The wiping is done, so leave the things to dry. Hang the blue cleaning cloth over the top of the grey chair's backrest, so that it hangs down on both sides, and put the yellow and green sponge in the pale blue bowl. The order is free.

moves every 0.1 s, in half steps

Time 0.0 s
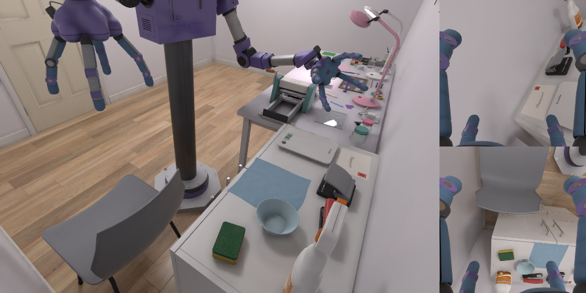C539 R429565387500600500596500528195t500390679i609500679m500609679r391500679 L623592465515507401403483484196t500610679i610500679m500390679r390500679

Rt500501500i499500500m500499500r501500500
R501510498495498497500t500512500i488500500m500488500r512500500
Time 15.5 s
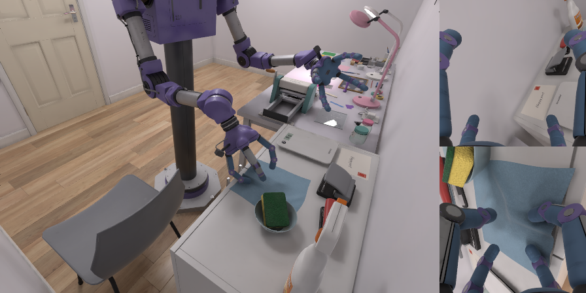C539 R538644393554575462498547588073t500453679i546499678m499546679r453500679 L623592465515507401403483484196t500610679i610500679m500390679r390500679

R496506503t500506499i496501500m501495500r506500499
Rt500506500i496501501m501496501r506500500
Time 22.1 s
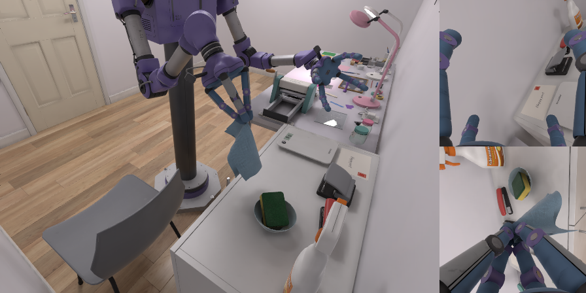C539 R519587391548571448518550585000t500490683i511499684m499510684r490500684 L623592465515507401403483484196t500610679i610500679m500390679r390500679

hold
hold
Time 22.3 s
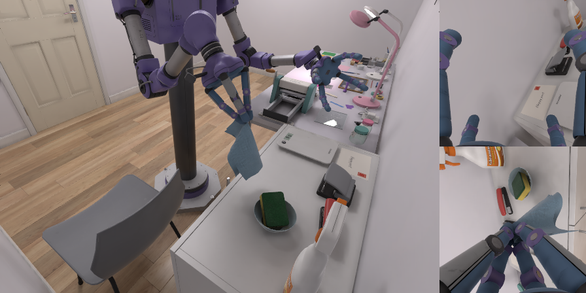C539 R519587391548571448518550585000t500490683i511499684m499510684r490500684 L623592465515507401403483484196t500610679i610500679m500390679r390500679

hold
hold
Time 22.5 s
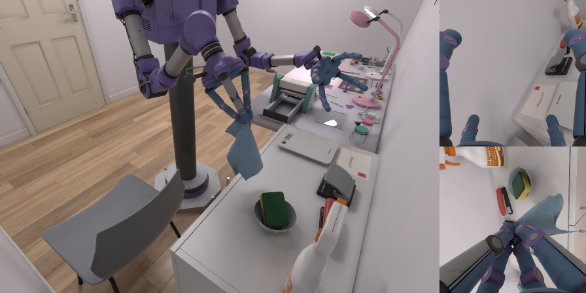C539 R519587391548571448518550585000t500490683i511499684m499510684r490500684 L623592465515507401403483484196t500610679i610500679m500390679r390500679

hold
hold
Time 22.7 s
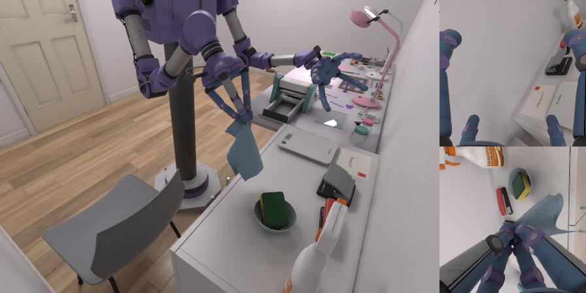C539 R519587391548571448518550585000t500490683i511499684m499510684r490499684 L623592465515507401403483484196t500610679i610500679m500390679r390500679

hold
hold
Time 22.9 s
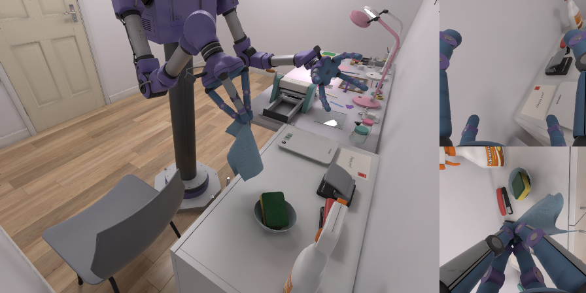C539 R519587391548571448518550585000t500490683i511499684m499510684r490499684 L623592465515507401403483484196t500610679i610500679m500390679r390500679

hold
hold
R481504488500496500500
